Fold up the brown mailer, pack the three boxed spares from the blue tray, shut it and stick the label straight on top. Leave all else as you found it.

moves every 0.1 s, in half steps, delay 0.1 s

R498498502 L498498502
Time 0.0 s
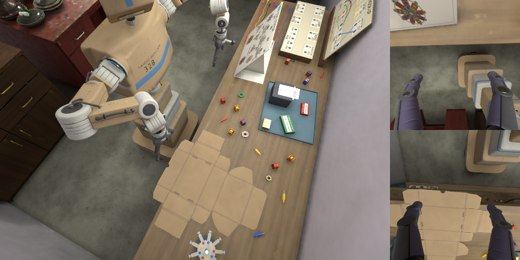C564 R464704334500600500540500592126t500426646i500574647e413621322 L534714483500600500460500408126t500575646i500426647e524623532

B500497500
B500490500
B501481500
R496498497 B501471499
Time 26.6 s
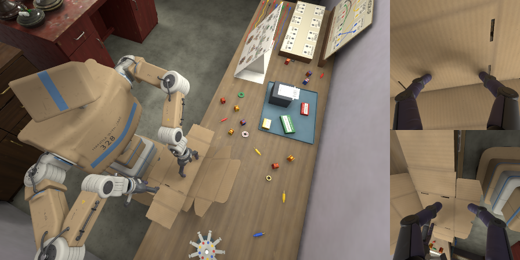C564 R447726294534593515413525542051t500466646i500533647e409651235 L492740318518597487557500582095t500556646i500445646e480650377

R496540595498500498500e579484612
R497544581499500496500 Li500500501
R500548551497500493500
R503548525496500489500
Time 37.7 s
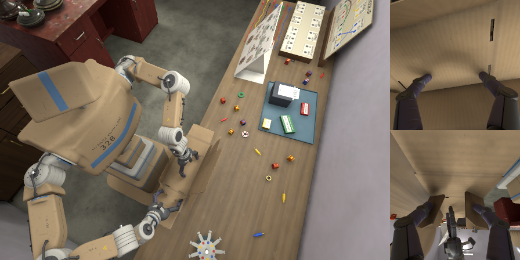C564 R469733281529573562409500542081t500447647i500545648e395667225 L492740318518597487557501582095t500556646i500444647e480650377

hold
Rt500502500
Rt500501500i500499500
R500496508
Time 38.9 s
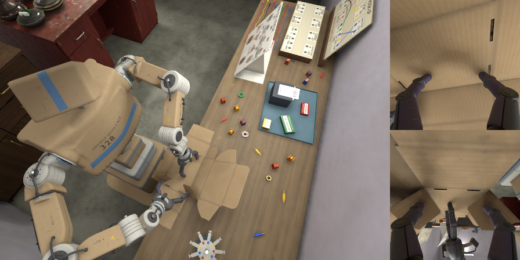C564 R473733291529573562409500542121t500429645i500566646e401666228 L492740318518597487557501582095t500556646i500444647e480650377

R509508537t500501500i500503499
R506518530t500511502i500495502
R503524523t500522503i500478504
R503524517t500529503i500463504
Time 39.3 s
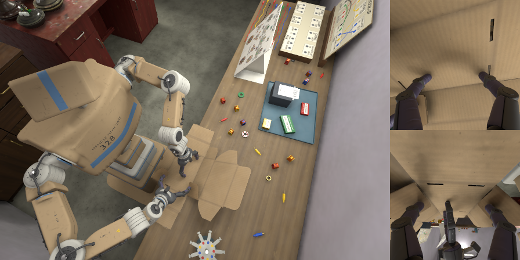C564 R475735297529573562409500542117t500433646i500567647e405668230 L492740318518597487557501582095t500556646i500444647e480650377

R501520513t500528501i500460500
R499510506i500472498
R498498500t500501500i500493498 Lt500499501
R495486493t500489500i500512500
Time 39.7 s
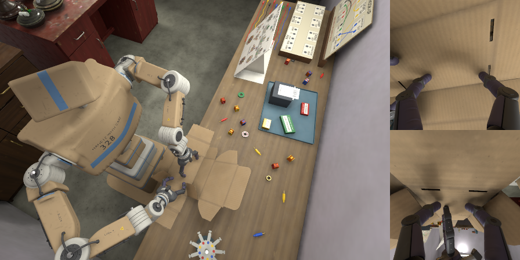C564 R475739299529573562409500542045t500464647i500526648e407671231 L492740318518597487557501582095t500556646i500444647e480650377

R493476484t500484500i500520501
R488474471t500486500i500521501
R484476458t500489500i500517500
R478480446t500491499i500515499
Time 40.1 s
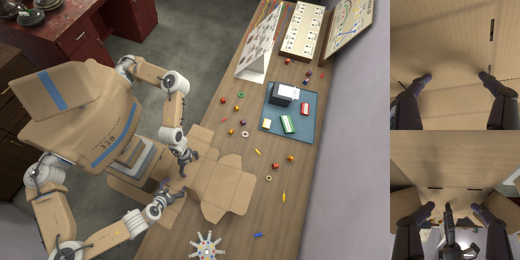C564 R473735294529573562410500543076t500449648i500542649e404669229 L492740318518597487557501582095t500556646i500444647e480650377

R475486444t500493499i500513499
R479490453t500495499i500512499
R485494466t500496499
R491494484t500496499i500508498
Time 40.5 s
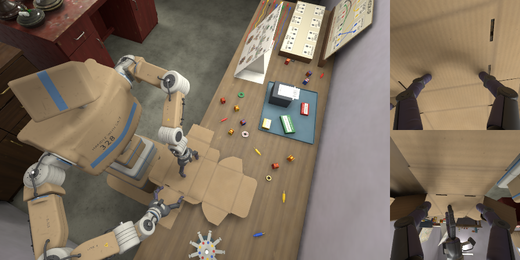C564 R469733283529573562409500542095t500443647i500554649e396667225 L492740318518597487557501582095t500556646i500445647e480650377

Rt500494499i500506498
Rt500494499 Li500499500
R502498502t500494498 Lt500498500
hold
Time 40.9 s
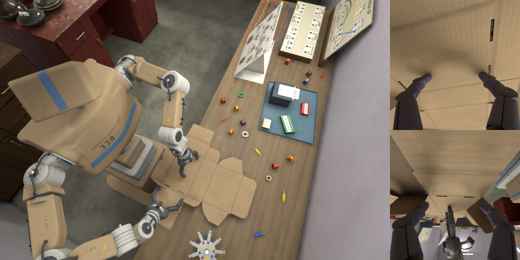C564 R468733282529573562409500542106t500439646i500561647e395666224 L492740318518597487557501582095t500556646i500444647e480650377

Rt500496499i500501500
hold
Li500500501
hold
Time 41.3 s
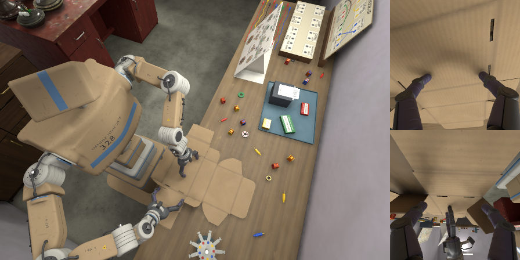C564 R468733282529573562409500542110t500436646i500562647e395667224 L492740318518597487557501582095t500556646i500444646e480650377

hold
R496496499t500512501i500489500
R495496497t500514501i500488500 Lt500499501
R489496496t500512500i500488500
R487496495t500506500i500488500
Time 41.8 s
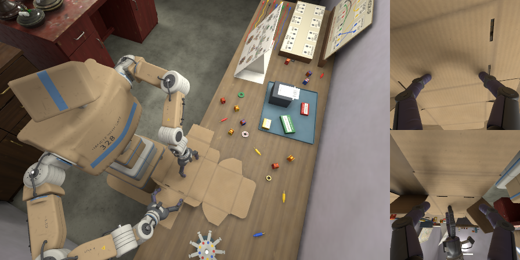C564 R468733281529573562409500542093t500445646i500554647e394666224 L492740318518597487557501582095t500556646i500444646e480650377

R488494487i500488500 Li500500501
R494494478t500503500i500488500e493490496
R502494472t500506500i500488500
R507494469t500509500i500488500
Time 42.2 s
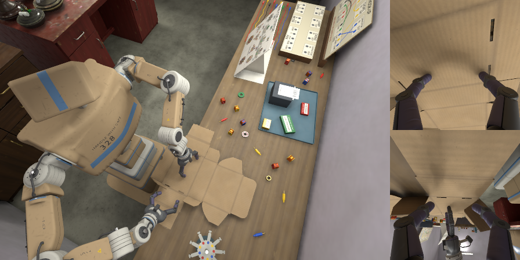C564 R466732278529573562409500542073t500451646i500541647e392665223 L492740318518597487557501582095t500556646i500445646e480650377

R514494472t500509500i500488500
R519496475t500510500i500488500
R526498481t500512500i500488500
R530500484t500512500i500489500 Lt500498500
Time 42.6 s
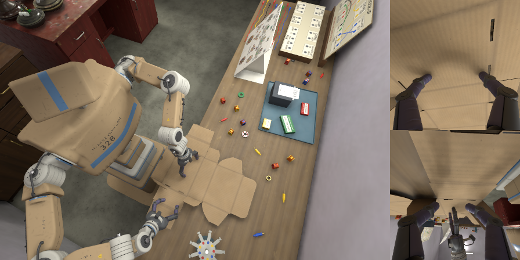C564 R468731272529573562409500542048t500462646i500527647e393664224 L492740318518597487557501582095t500556646i500445647e480650377

R531500486t500513500i500495500
R531500486t500513500i500496500
R533498487t500503499i500495499
R533500489t500504498i500490497
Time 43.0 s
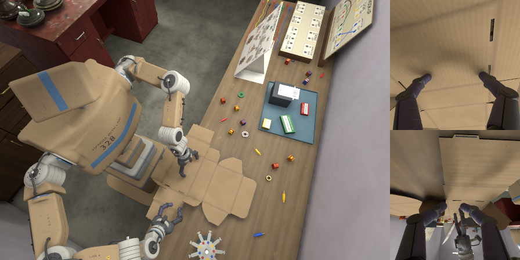C564 R475732268529573562409500542023t500478646i500518647e399664227 L492740318518597487557501582095t500556646i500444646e480650377

R530500492t500503499i500497499
R527500496t500508499i500494498
R526500495t500510497i500491496
R524500495t500499501i500503501
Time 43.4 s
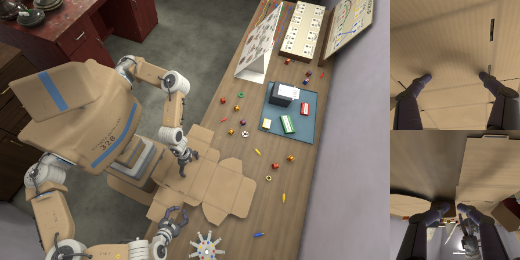C564 R482732266529573562409500542011t500483645i500511645e406664231 L492740318518597487557501582095t500556646i500444646e480650377

R519498498t500497502i500508503
R512498500
R506498501
hold
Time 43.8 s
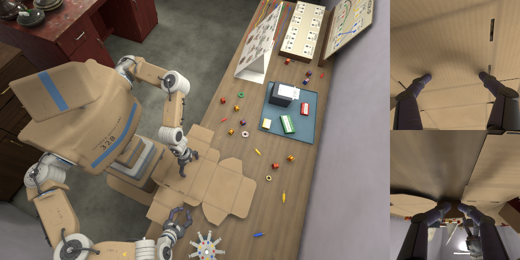C564 R486732265529573562409500542014t500484646i500514646e410664234 L492740318518597487557501582095t500556646i500444646e480650377

Lt500498501
hold
R499498504
R506500509498500498500
R512504519499500496500
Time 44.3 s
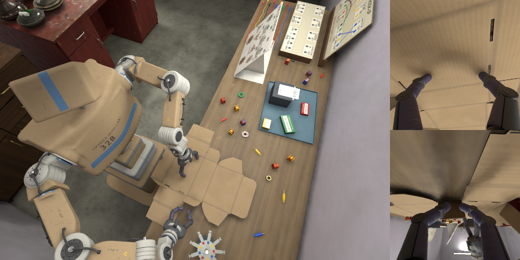C564 R486733265529573562409500542016t500484646i500516647e410664234 L492740318518597487557501582095t500556646i500444647e480650377

R520506531497500493500
R525504538497500493500
R527494545497500495500 Li500501501
R524488544
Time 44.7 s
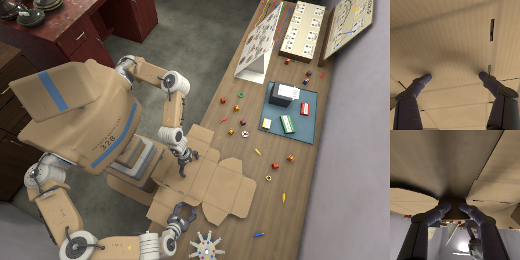C564 R491734271532573561409505542016t500484646i500516647e412666235 L492740318518597487557501582095t500556646i500444647e480650377

R523486546502500502500
R523492546503500505500
R525504548503500507500
R523514546
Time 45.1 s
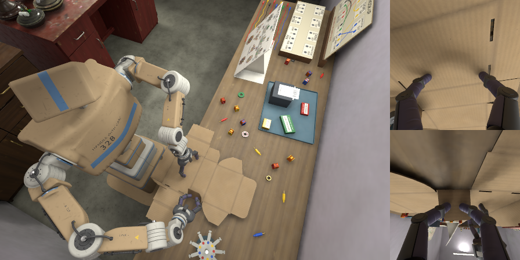C564 R496732280530573562409502542016t500484646i500516647e417666241 L492740318518597487557501582095t500556646i500444647e480650377

R518522539502500502500
R514526531t500499500
R508522520
R503512513
